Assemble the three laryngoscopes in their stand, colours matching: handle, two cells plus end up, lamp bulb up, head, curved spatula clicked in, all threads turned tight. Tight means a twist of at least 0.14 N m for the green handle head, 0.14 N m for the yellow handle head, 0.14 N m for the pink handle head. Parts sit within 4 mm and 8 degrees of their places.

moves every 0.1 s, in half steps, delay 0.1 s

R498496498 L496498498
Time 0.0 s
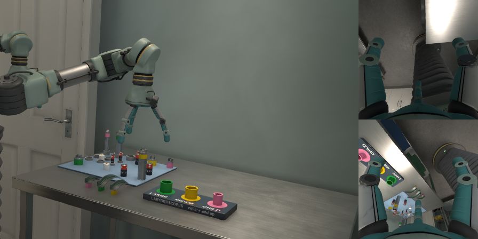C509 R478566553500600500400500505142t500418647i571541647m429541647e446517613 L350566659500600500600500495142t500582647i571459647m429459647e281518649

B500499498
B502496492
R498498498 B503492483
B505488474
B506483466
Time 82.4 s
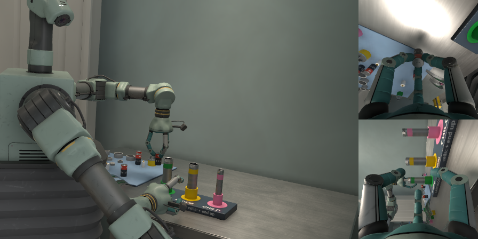C509 R507610565547500588456587523061t500461646i533519646m467519646e495602444 L493604655500600500547500412021t500517646i515491646m483490646e422547669

L563436376
L563436376
L563436376
L565438374
L565438374
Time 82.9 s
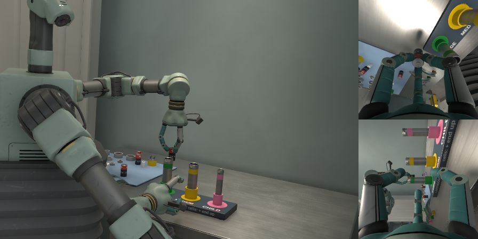C509 R507610565547500588456587523061t500461646i533519646m467519646e495602444 L506592632500600500547500412021t500517646i515491646m483490646e441541662

L565438374
L563438376
L560444380
L556456390e586482416
L542486419e562500436
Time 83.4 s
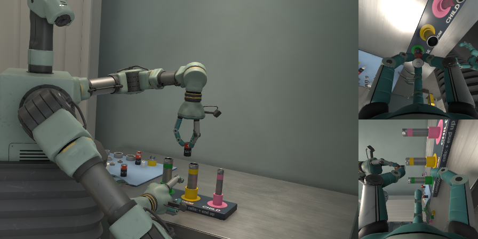C509 R507610564547500588456587523061t500461646i533519646m467519646e495602444 L519581608499600500547500412021t500517646i515491646m483490646e460534648

L523512449
L510522477
hold
L498504498
hold
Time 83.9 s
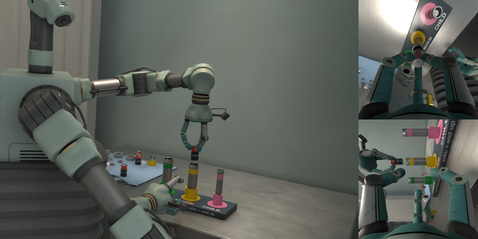C509 R507610564547500589456587523061t500461646i533519646m467519646e495602444 L524582600499600500547500412021t500517646i515491646m483490646e468535640

hold
Lt500491497m513506494
hold
hold
L496498502
hold
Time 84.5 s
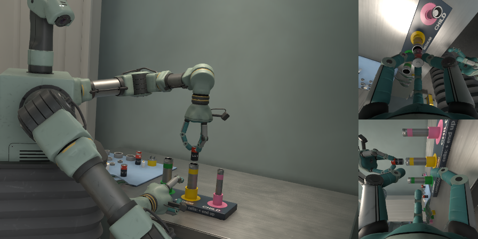C509 R507610564547500588456587523061t500461646i533519646m467519646e495602444 L524582599500600500547500412021t500517647i516491646m483490646e468535640

L496498502
L496498502
hold
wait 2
L498506498498500500500
L498514498496500500500
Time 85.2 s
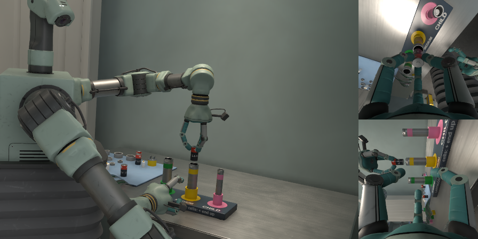C509 R507610564547500588456587523061t500461646i533519646m467519646e495602444 L524582600500600500547500412021t500517647i516491646m483490646e468535641

L498522498
L498524500t500491496m512508494
L498526500
L498530500
L498534500
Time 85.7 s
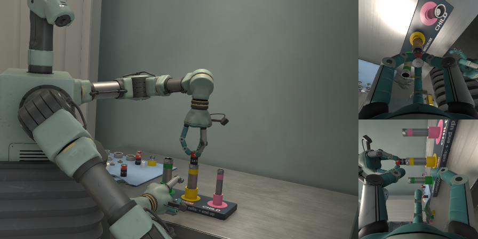C509 R507610564547500588456587523061t500461646i533519646m467519646e495602444 L524587600500600498547499412021t500517647i516491646m483490646e467538641

L498534500
L498526500
hold
hold
hold
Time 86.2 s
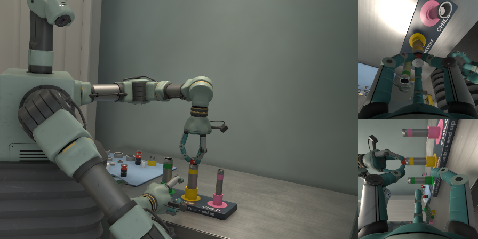C509 R507610564547500588456587523061t500461646i533519646m467519646e495602444 L524593600500600498547499412021t500517647i516491646m483490646e467542642

hold
Lt500493497i491505496m509506496
L496494500t500498499i497502499m503502499
Lt500501500i501500500m499500500
Lt500502500i502499500m498499500
Lt500503500i503498500m497498500
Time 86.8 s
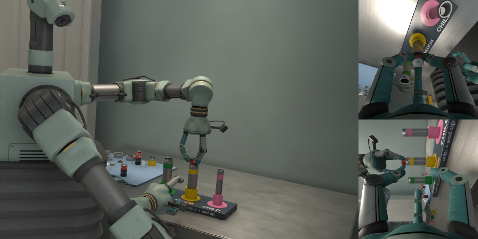C509 R507610564547500588456587523061t500461646i533519646m467519646e495602444 L524593600500600498547499412024t500519647i517490647m482489647e467542642

Lt500504500i503498500m497498500
Lt500505500i504498500m497498500
Lm499500500
hold
L498494500
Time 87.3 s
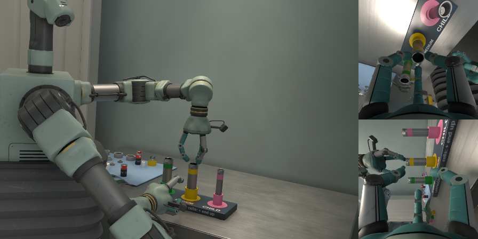C509 R507610564547500588456587523061t500461646i533519646m467519646e495602444 L524592600500600498547499412033t500525647i521488647m478488646e467542642

L496468502
L489438507t500501500i500499500m499499500
L466420530
L438424554
L413454578
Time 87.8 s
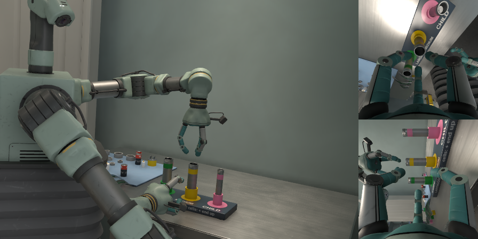C509 R507610564547500589456587523061t500461646i533519646m467519646e495602444 L522584602500600498547499412035t500526647i522487647m478487646e466538643

L397490593e404508582
L391522601
L391542601
L391550599502500500500
L391552597
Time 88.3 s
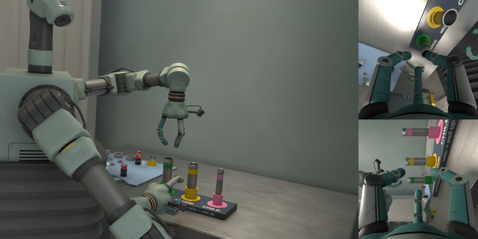C509 R507610565547500589456587523061t500461646i533519646m467519646e495602444 L502585620500600498547498412035t500526647i522487647m478487646e447538658

L391552597
L391552597
L391554597
L391554597
L391554597
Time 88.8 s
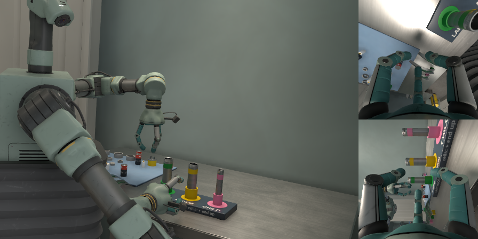C509 R507610565547500589456587523061t500461646i533519646m467519646e495602444 L481596640500600499547499412035t500526647i522487647m478487646e420543669

L393554595502500500500
L397556593
L404558586
L428560563
L453558539
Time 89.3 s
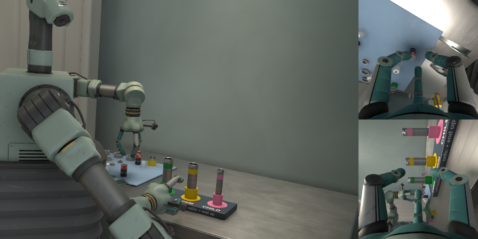C509 R507610565547500589456587523061t500461646i533519646m467519646e495602444 L461607658500600499547499412035t500526647i522487647m478487646e394546671

L477542516
L490524505
hold
hold
hold
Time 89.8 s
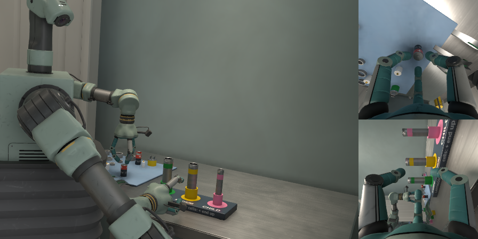C509 R507610565547500588456587523061t500461646i533519646m467519646e495602444 L457614662500600499547500412035t500526647i522487647m478487646e388547671

hold
hold
hold
L502496496
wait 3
L498496496
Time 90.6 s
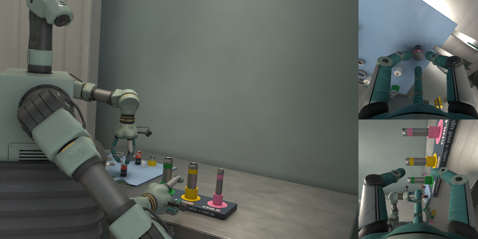C509 R507610565547500588456587523061t500461646i533519646m467519646e495602444 L457614662500600500547500412035t500526647i522487647m478487646e388547671

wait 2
L498506498
L496516498502500500500
L496522498
L498524498
L498520498
L498516498t500495500i496503500m503502500
